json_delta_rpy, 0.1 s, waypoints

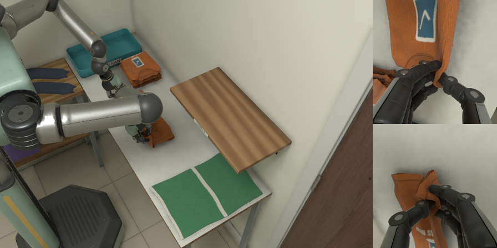R 483 -91 819, 33 -2 -95, -94 6 -33, 1, tips 0 -8 145, 23 -1 145, 0 10 148, -23 2 145. L 499 201 814, 29 1 -96, -96 4 -29, 2, tips 0 13 145, 23 0 146, 0 -7 148, -23 0 144. Base. Camera 120 -1015 2130, 33 53 -78, 85 -52 1

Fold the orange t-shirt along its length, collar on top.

{"right": {"position": {"x": -15.7, "y": 1.5, "z": -14.5}, "rotation": {"roll": 0.6, "pitch": -1.0, "yaw": 0.0}, "thumb": {"thumb_x": 0.0, "thumb_y": 10.2, "thumb_z": -4.7}, "index": {"index_x": 0.0, "index_y": -1.5, "index_z": -0.7}, "middle": {"middle_x": 0.0, "middle_y": -8.2, "middle_z": -2.6}, "ring": {"ring_x": 0.0, "ring_y": -1.9, "ring_z": -0.9}}, "left": {"position": {"x": -15.9, "y": 1.6, "z": -15.8}, "rotation": {"roll": 0.2, "pitch": -2.5, "yaw": -0.5}, "grip": 0.00, "thumb": {"thumb_x": 0.0, "thumb_y": -10.3, "thumb_z": -5.0}, "index": {"index_x": 0.0, "index_y": 3.6, "index_z": -1.7}, "middle": {"middle_x": 0.0, "middle_y": 9.5, "middle_z": -4.0}, "ring": {"ring_x": 0.0, "ring_y": 0.9, "ring_z": -0.5}}, "base": {"forward": 0.7, "left": 0.0, "turn_left": 0.0}}
